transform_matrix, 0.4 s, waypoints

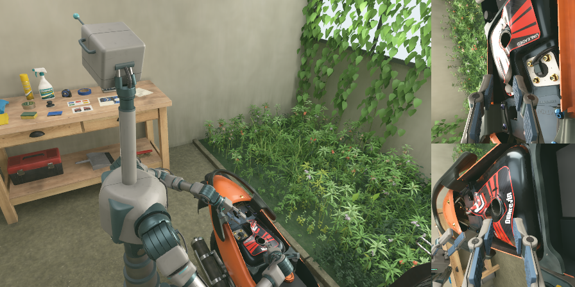R 555 -205 208, 35 74 -57, -14 -57 -81, 29. L 523 -6 249, 60 -52 -60, -55 28 -79, 29. Base. Camera -150 -883 1332, 43 74 -51, 87 -48 4
right matrix: 0.927 -0.138 0.348 0.555 -0.362 -0.566 0.741 -0.205 0.095 -0.813 -0.575 0.208; gripper: 0.029
left matrix: -0.581 -0.545 0.604 0.523 -0.806 0.283 -0.520 -0.006 0.113 -0.789 -0.604 0.249; gripper: 0.029
base: 0.000 0.000 0.000

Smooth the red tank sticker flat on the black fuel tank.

right matrix: 0.903 -0.193 0.383 0.547 -0.429 -0.410 0.805 -0.215 0.001 -0.891 -0.453 0.200
left matrix: -0.578 -0.545 0.607 0.543 -0.808 0.280 -0.518 -0.022 0.113 -0.790 -0.603 0.218
